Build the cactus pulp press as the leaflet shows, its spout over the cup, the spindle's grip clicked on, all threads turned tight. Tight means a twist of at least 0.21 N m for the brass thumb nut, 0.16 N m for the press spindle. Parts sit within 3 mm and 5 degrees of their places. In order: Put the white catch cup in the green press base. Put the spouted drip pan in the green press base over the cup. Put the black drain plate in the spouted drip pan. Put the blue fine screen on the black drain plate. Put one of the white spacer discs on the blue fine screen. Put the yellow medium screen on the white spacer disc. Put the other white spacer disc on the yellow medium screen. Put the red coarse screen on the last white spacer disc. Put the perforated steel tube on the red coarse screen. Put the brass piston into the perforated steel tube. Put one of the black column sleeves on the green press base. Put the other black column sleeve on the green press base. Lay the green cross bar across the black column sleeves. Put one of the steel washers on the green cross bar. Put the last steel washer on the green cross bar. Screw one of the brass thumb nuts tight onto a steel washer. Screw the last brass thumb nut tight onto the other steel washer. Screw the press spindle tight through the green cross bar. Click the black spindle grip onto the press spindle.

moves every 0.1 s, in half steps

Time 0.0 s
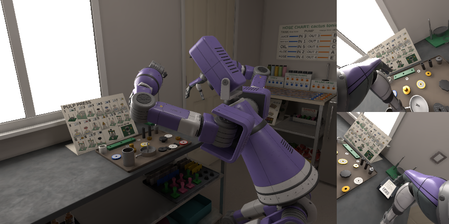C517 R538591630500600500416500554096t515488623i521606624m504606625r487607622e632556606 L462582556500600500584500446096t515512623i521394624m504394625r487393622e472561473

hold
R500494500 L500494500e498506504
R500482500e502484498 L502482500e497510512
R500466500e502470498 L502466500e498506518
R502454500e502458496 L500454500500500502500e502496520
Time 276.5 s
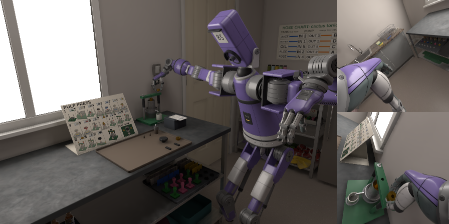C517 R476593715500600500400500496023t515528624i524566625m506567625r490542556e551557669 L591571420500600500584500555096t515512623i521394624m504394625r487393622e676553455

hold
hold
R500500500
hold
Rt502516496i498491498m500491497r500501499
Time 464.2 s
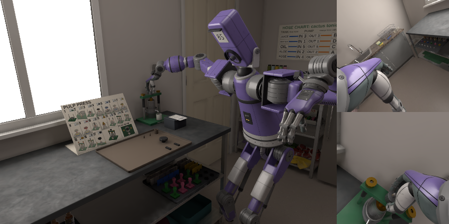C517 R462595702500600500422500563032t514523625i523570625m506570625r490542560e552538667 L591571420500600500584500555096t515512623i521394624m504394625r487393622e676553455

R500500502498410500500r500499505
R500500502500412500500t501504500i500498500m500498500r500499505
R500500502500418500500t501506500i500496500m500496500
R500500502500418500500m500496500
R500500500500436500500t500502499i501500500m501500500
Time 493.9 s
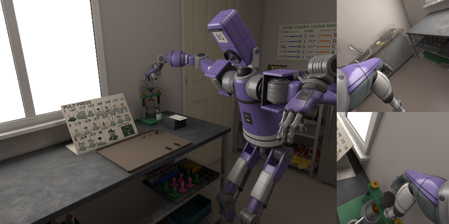C517 R463580701500600500405500530061t515509624i524585625m506585625r490541566e554537667 L591570420500600500584500555096t515512623i521394624m504394625r487393622e676553455

R527426473t500495500i499505500m500504500
R538426462
R542430457m500504500
R538438462i500501500
R533446468
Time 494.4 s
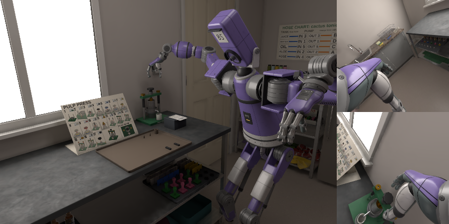C517 R472563693500600500405500530070t515504624i523589626m506589625r490541566e565527665 L591571420500600500584500555096t515512623i521394624m504394625r487393622e676553455

R526458475
R520470482
R513482489
R505490493
hold
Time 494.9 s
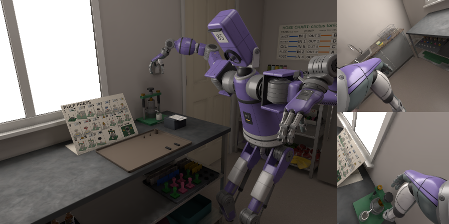C517 R476555688500600500405500530070t515504624i524589626m506589625r490541566e570523664 L591571420500600500584500555096t515512623i521394624m504394625r487393622e676553455

hold
hold
hold
hold
hold
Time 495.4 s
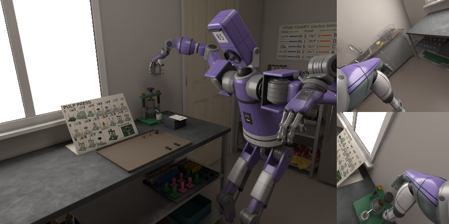C517 R476555688500600500405500530070t515504624i524589626m506589625r490541566e570523664 L591571420500600500584500555096t515512623i521394624m504394625r487393622e676553455

hold
hold
hold
hold
hold
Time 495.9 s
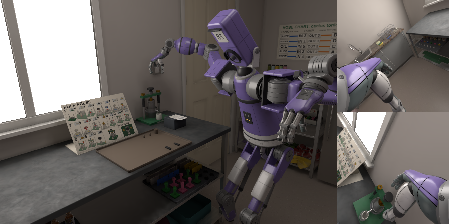C517 R476555688500600500405500530070t515504624i524589626m506589625r490541566e570523664 L591571420500600500584500555096t515512623i521394624m504394625r487393622e676553455

done
